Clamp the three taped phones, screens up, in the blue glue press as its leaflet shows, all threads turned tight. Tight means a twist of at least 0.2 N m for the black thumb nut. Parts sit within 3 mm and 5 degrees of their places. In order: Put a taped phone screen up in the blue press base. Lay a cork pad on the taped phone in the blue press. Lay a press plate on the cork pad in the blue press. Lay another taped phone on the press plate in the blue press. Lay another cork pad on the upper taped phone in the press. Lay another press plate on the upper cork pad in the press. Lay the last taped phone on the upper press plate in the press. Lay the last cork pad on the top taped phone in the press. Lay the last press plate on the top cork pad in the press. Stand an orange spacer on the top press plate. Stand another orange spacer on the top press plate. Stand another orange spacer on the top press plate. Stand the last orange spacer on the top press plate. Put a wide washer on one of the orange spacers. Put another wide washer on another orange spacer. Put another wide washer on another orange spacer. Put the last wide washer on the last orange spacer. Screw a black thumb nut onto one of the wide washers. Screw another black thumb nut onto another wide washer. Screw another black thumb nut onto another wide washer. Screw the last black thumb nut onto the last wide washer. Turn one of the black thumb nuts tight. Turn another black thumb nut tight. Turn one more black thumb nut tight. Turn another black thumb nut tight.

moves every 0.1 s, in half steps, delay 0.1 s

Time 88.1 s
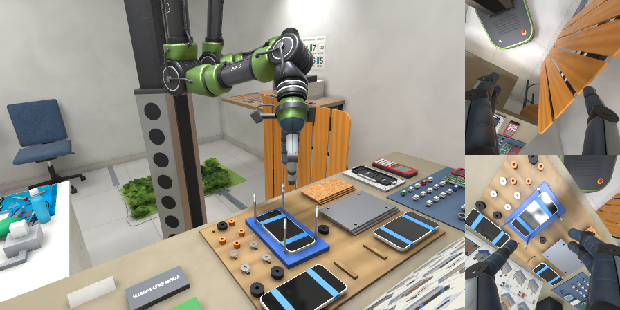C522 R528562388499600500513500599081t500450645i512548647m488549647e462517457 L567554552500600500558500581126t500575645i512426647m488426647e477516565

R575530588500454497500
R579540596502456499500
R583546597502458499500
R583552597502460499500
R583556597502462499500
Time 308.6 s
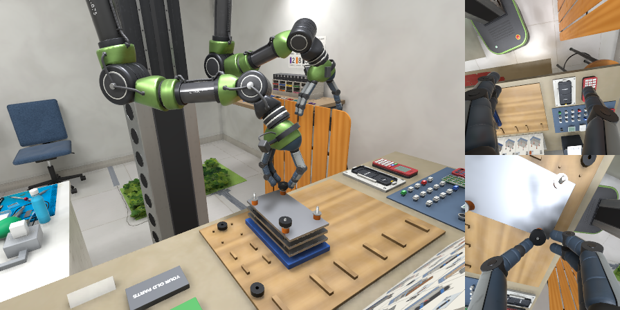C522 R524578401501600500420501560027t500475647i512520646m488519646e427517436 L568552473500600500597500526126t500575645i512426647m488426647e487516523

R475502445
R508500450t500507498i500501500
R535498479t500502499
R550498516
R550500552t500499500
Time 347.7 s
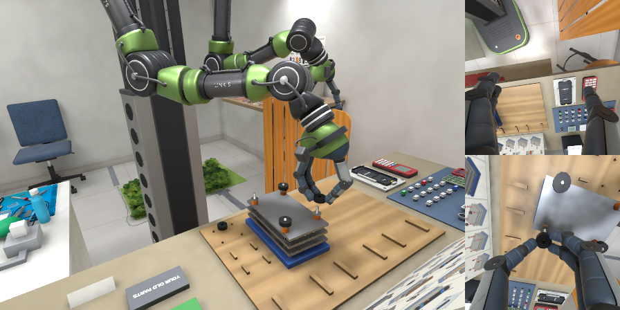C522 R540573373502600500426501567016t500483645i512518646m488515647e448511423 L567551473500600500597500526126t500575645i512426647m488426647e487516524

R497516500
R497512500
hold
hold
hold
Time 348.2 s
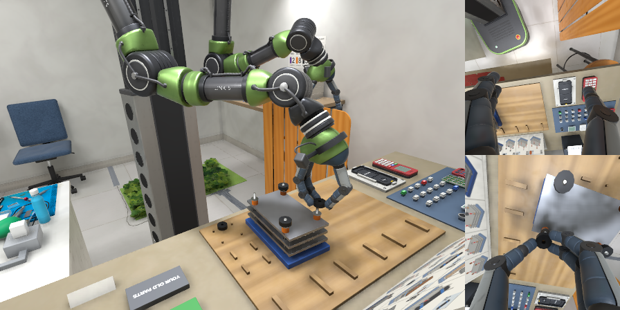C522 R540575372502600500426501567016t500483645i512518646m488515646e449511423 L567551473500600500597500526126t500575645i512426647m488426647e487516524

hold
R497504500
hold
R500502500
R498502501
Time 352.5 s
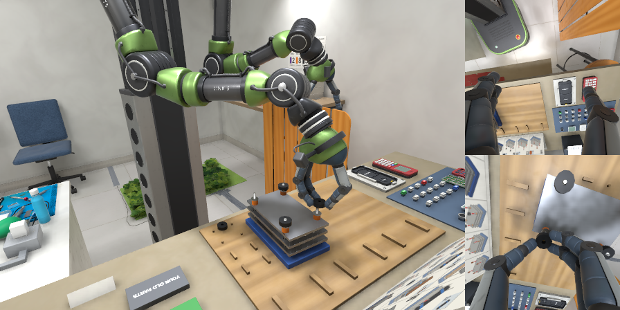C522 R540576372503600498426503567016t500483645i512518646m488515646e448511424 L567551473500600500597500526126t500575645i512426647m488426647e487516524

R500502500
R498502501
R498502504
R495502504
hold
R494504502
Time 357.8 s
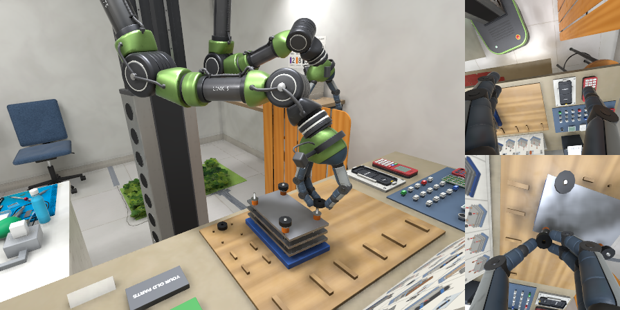C522 R540575372503600498426504567016t500483645i512519647m488515647e448511424 L567551473500600500597500526126t500575645i512426647m488426647e487516524

hold
R497490503
R498478504
R506474511
R513476515
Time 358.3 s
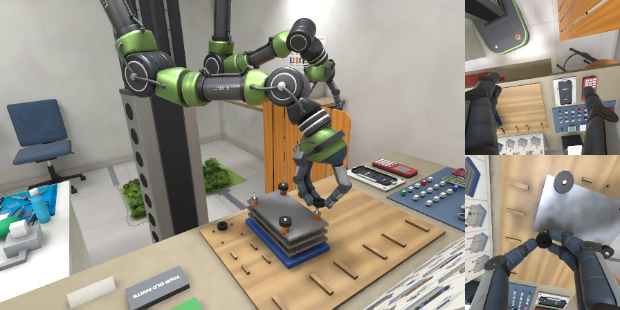C522 R539575373503600498426504567016t500484645i512519647m488515647e448512424 L567551473500600500597500526126t500575645i512426647m488426647e487516524

R510486515
R506492511
hold
hold
hold
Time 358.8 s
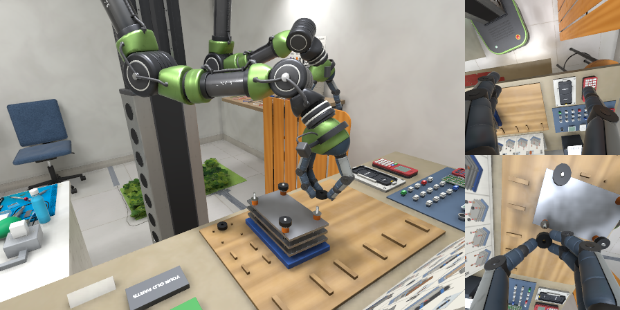C522 R541572375503600498426504567016t500484645i512519647m488515647e448511424 L567551473500600500597500526126t500575645i512426647m488426647e487516524

hold
Ri500494497m500496498
hold
hold
R491500495504500502500
R485500489505500503500
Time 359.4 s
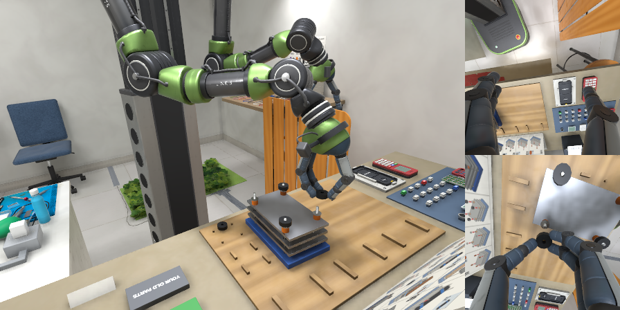C522 R541572375503600498426504567016t500484645i512519646m488515647e448511424 L567551473500600500597500526126t500575645i512426647m488426647e487516524

R484504487507500505500
R487506490
R491512495
R493516498
R494518499
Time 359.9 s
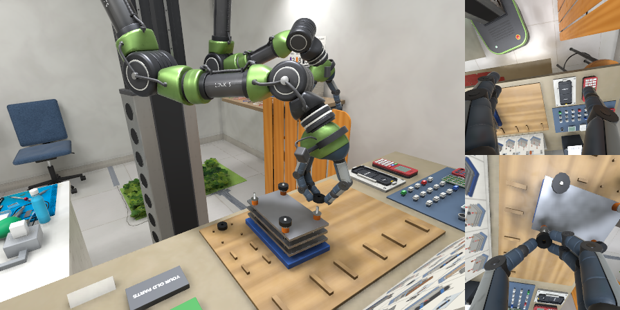C522 R539573373501600501426500567016t500484645i512519646m488515647e449511423 L567551473500600500597500526126t500575645i512426647m488426647e487516524

R497518500
hold
hold
hold
hold
R498508501
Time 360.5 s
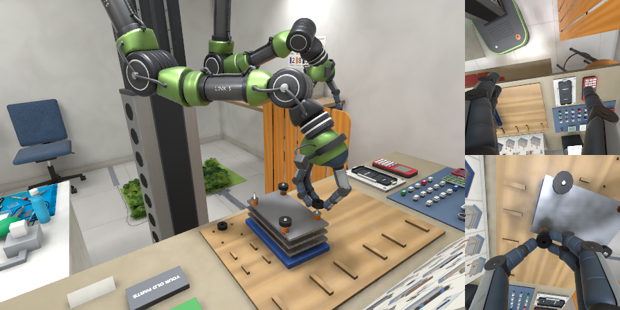C522 R539576372501600501426500567016t500484645i512519646m488515647e449511423 L567551473500600500597500526126t500575645i512426647m488426647e487516524

R498514501t500504499i500495499m500497499
R498514501t500501500i500498500m500499500
R498508501t500499500i500501500m500501500
Rt500498500i500502500m500502500
Rt500498500m500502500
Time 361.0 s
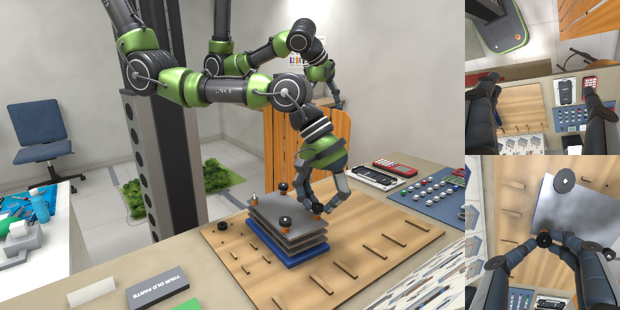C522 R539578372501600501426500567018t500483645i512520647m488516647e449511423 L567551473500600500597500526126t500575645i512426647m488426647e487516524

Rm500502500
hold
R493500501
R487500500497500500500
R475500505
R465500505t500499500i500498500m500502500
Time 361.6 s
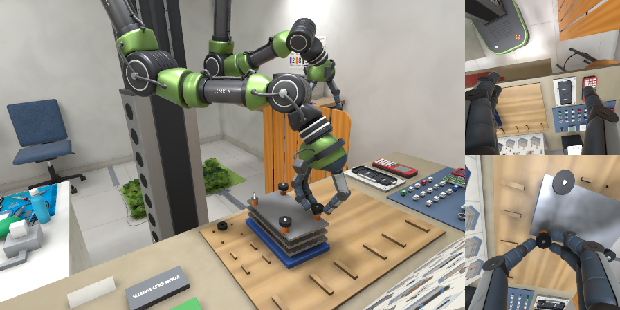C522 R538578372501600501426500567022t500481645i512521647m488518647e449511423 L568551473500600500597500526126t500575645i512426647m488426647e487516524

R457500492
R457502473
R477502457t500506498
R506500451
R535498476t500501500
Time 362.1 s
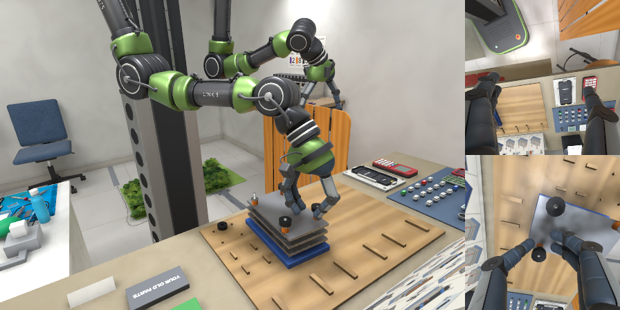C522 R532579368501600500426501567023t500480645i512520647m488520647e444513424 L567551473500600500597500526126t500575645i512426647m488426647e487516524

R550498510
R554498546t500499501
R552496566
R530496561499502498500m500489498
R500496547m500490497
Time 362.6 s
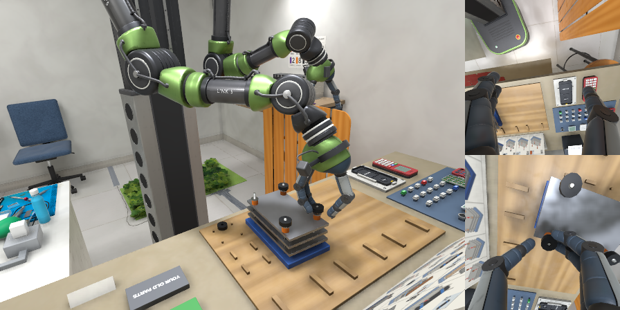C522 R540579372500600500426500567028t500480646i512525648m488524648e451510422 L567551472500600500597500526126t500575645i512426647m488426647e487516523

R466500515i500493498m500497499
R446500488i500495499
R439500464i500499500m500502501
R446500454
R470502447t500506498
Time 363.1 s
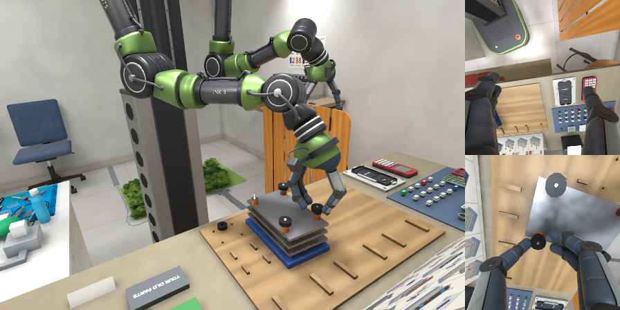C522 R535578373501600500426501568028t500474647i512519647m488519646e446512425 L568552473500600500597500526126t500575645i512426647m488426647e487516524

R502500449t500506498
R534498475t500502499
R550498510t500499500
R554498546
R552498566t500499500m500497499
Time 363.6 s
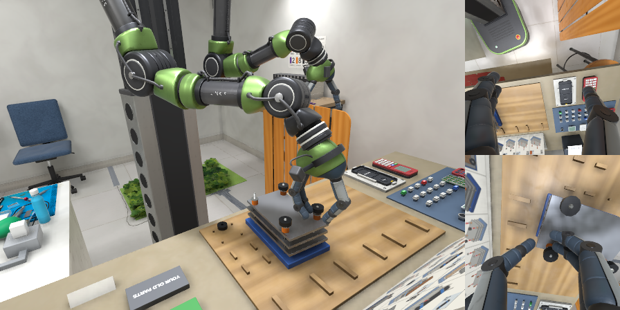C522 R537579367500600500426500568026t500480645i512519647m488526648e449510421 L567551472500600500597500526126t500575645i512426647m488426647e487516524

R530496561m500490498
R500496547m500490497
R467500517i500493498m500497499
R446500488m500500501
R439500464m500502501
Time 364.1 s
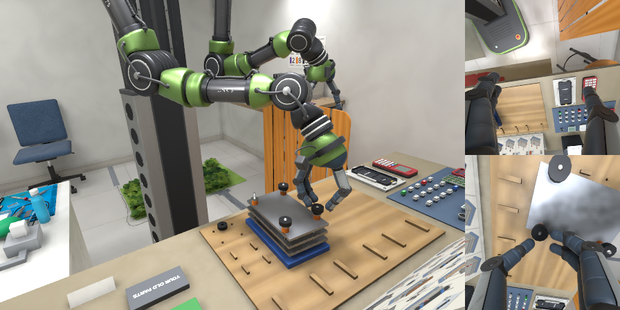C522 R539579376500600500426500568023t500479645i512520647m488518646e449511424 L568552473500600500597500526126t500575645i512426647m488426647e487516524

R448500452i500500501
R471502446t500506499i500501500
R502500449t500506499
R532498476t500502500
R549498512
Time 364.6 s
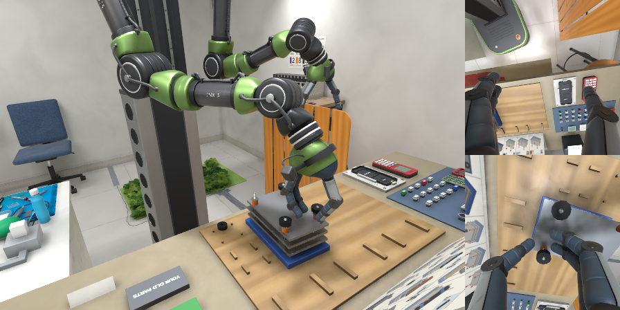C522 R533579366501600500426501568023t500480645i512520646m488520647e445512423 L567551473500600500597500526126t500575645i512426647m488426647e487516524

R554498546
R552496566m500497499
R530496561m500490498
R504496546i500497500m500490498
R480500511i500493499m500497499
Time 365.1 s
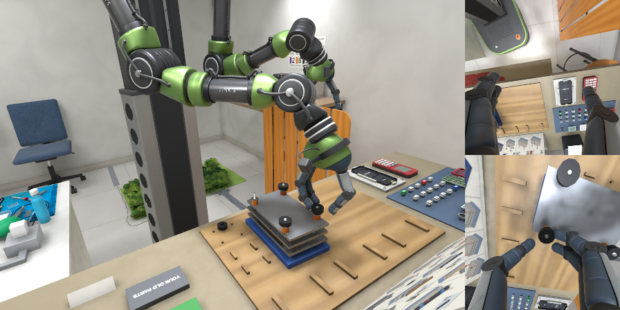C522 R541579374500600500426500568026t500480645i512525647m488521647e451510423 L567551473500600500597500526126t500575645i512426647m488426647e487516524

R472500485
R477500475m500501500
R486500483i500499500
Ri500501500m500501501
hold
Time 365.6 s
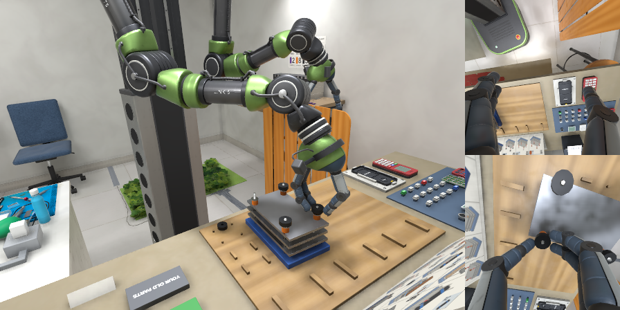C522 R538579373501600500426500568022t500479645i512519647m488519646e448511423 L567551473500600500597500526126t500575645i512426647m488426647e487516524

Ri500501500
hold
R490498503
R475498508
R463500499
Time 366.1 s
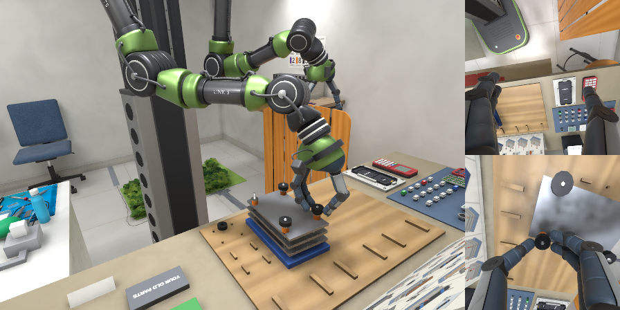C522 R538579373501600500426501568024t500479646i512520647m488520647e448511423 L568551473500600500597500526126t500575645i512426647m488426647e487516524

R455500483t500501500
R465502464t500504499
R490500451t500506499
R522498461t500503499
R543498493t500501500
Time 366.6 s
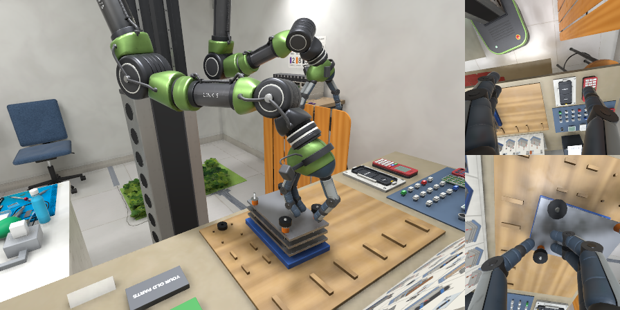C522 R532579367501600500426501568023t500480646i512520647m488520647e444512423 L567551473500600500597500526126t500575645i512426647m488426647e487516524

R553498529t500499500
R553498558
R542496567m500493498
R513496554m500489497
R484498531i500494499m500495499
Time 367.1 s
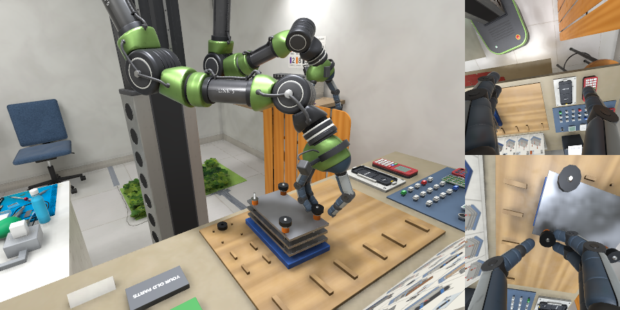C522 R541579373500600500426500568027t500479646i512525648m488521647e451510422 L567551473500600500597500526126t500575645i512426647m488426647e487516523

R454500501i500494499m500499500
R440502474i500498500
R440500459m500501500
R456502450t500505499
R487500446t500507498
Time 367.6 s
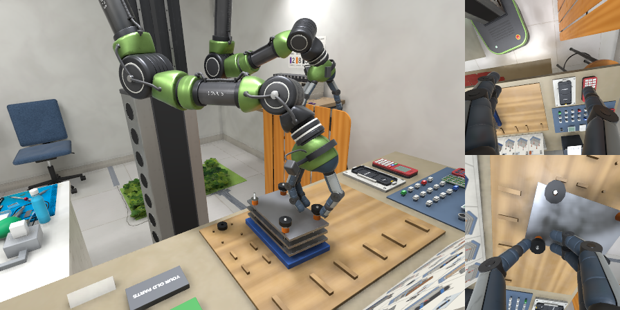C522 R534579372501600500426501568028t500474647i512520647m488519646e445512425 L568552473500600500597500526126t500575645i512426647m488426647e487516524

R519498461t500504499
R543498493t500501500
R553500529
R554498556t500499500
R542496567
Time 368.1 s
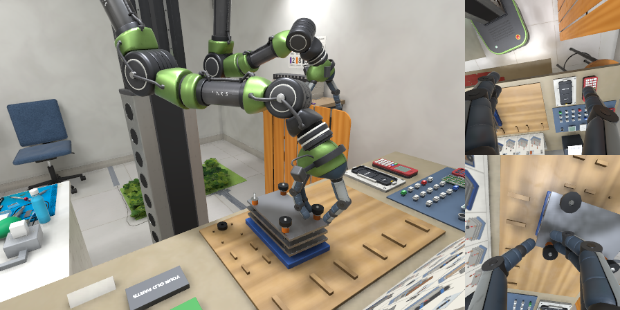C522 R537579368500600500426500568027t500480645i512520647m488528648e449510421 L567551472500600500597500526126t500575645i512426647m488426647e487516523

R513496554m500490498
R483498532i500494498m500495499
R457500504i500494498m500499500
R446500482i500498499
R453500471
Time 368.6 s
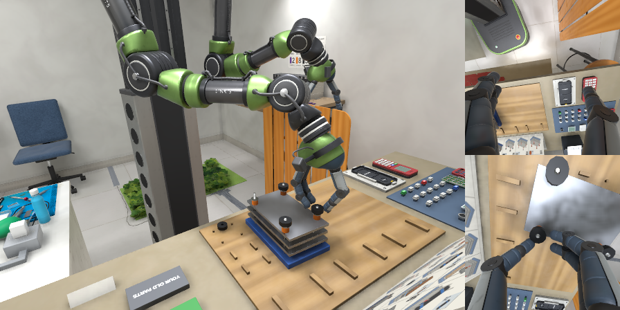C522 R538579376501600500426501568025t500477646i512519646m488519646e448511424 L568552473500600500597500526126t500575645i512426647m488426647e487516524

R469502463
R496502457t500508498
R520498465t500508498
R535498486t500504499
R537498513t500500501
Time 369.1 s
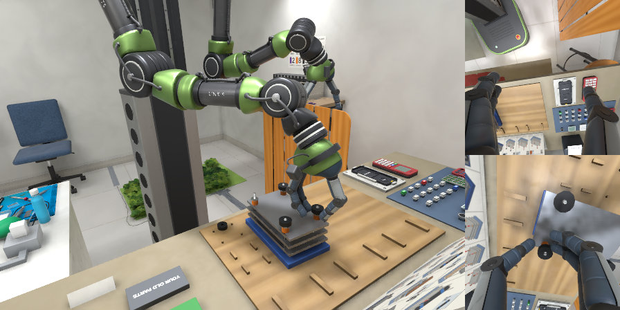C522 R536579368500600500426500568023t500480645i512519646m488522647e447511422 L567551473500600500597500526126t500575645i512426647m488426647e487516524

R536498535m500495499
R523498541m500491499
R502498540t500499500m500490498
R480498529
R462498511m500499500
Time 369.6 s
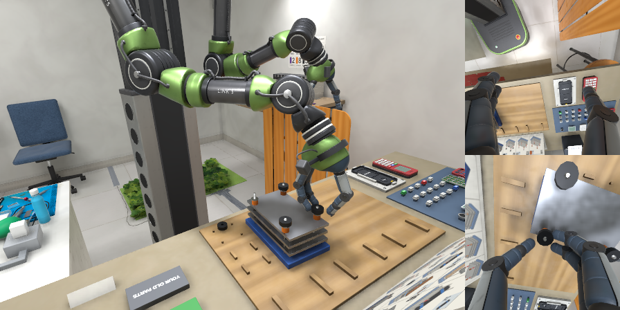C522 R540579373500600500426500568025t500480646i512523647m488520647e450510423 L567551473500600500597500526126t500575645i512426647m488426647e487516523

R456500494m500501500
R459500479m500502500
R473502468t500505499
R497502459t500508498m500501500
R520500465t500508498
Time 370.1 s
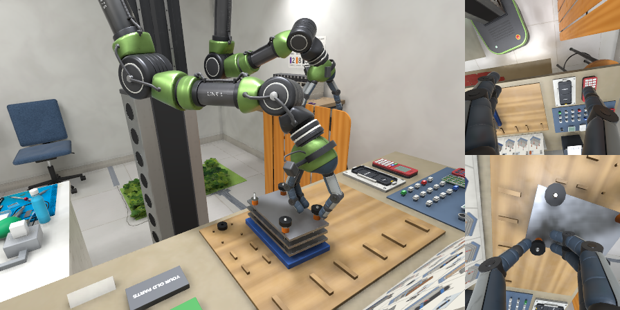C522 R534579371501600500426501568027t500475646i512520646m488519646e445512424 L568551473500600500597500526126t500575645i512426647m488426647e487516524

R534498485t500504499
R537498513t500500501
R535498533m500495499
R521498535t500498500m500491498
R495498522t500499500m500489498
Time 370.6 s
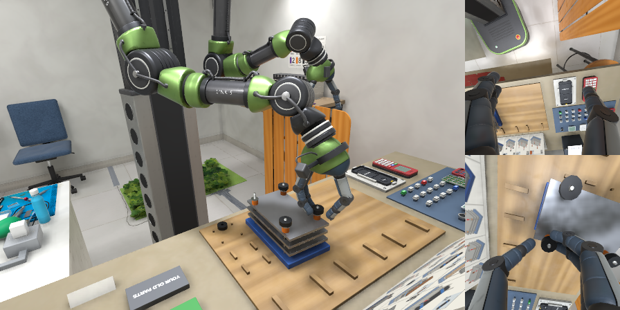C522 R539580371500600500426500568027t500480646i512522647m488525648e451510422 L567551473500600500597500526126t500575645i512426647m488426647e487516523

R483498511
R481498502i500495499m500499500
Ri500497500m500502501
Ri500499500
hold
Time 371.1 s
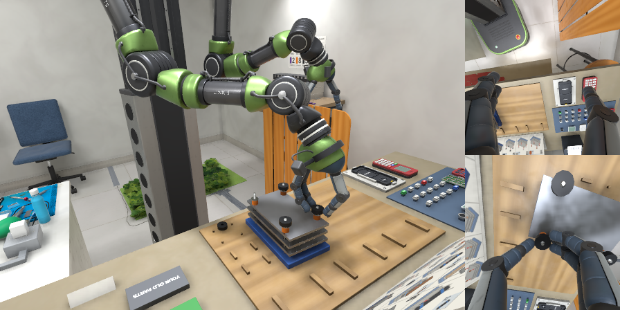C522 R538579372501600500426501568023t500479646i512519646m488518646e448511423 L568551473500600500597500526126t500575645i512426647m488426647e487516524

Ri500501500m500501500
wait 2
R498500501500502500500t500506500i500495500m500495500
R496502501500506500500i500495500
Rt500501500m500495500
Rt500506498i500498499m500497499
Rt500515493i500492496m500490495
